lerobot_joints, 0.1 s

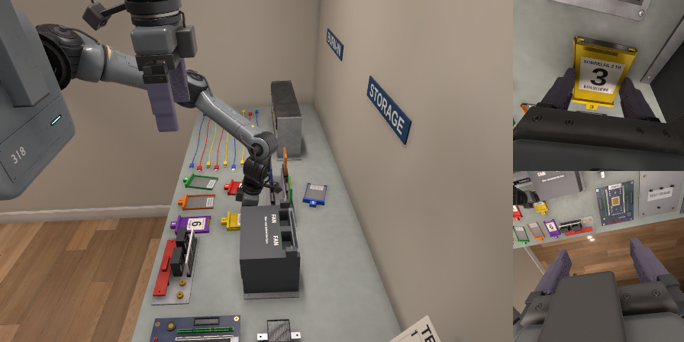R joints 167 13 -135 114 -39 60 -172, 381 -88 598, 0 0 -100, 0 -100 0, 94. L joints 59 31 -93 61 -72 -7 -61, 449 270 25, -24 -1 -97, 1 -100 1, 69. Torso joints 683. Base. Camera 511 -560 806, -1 82 -58, 100 -1 -4
{"right_j1.pos": 167.4, "right_j2.pos": 13.4, "right_j3.pos": -135.3, "right_j4.pos": 114.1, "right_j5.pos": -39.4, "right_j6.pos": 60.3, "right_j7.pos": -172.2, "right_grip.pos": 100, "left_j1.pos": 59.2, "left_j2.pos": 30.8, "left_j3.pos": -93.2, "left_j4.pos": 60.6, "left_j5.pos": -72.0, "left_j6.pos": -6.6, "left_j7.pos": -60.7, "left_grip.pos": 73, "t1.pos": 682.8, "forward.pos": 0.0, "left.pos": 0.0, "turn_left.pos": 0.0}

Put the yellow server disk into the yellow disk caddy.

{"right_j1.pos": 167.4, "right_j2.pos": 13.4, "right_j3.pos": -135.3, "right_j4.pos": 114.1, "right_j5.pos": -39.4, "right_j6.pos": 60.3, "right_j7.pos": -172.2, "right_grip.pos": 100, "left_j1.pos": 59.2, "left_j2.pos": 30.9, "left_j3.pos": -93.2, "left_j4.pos": 60.7, "left_j5.pos": -72.0, "left_j6.pos": -6.7, "left_j7.pos": -60.6, "left_grip.pos": 89, "t1.pos": 682.9, "forward.pos": 0.0, "left.pos": 0.0, "turn_left.pos": 0.0}
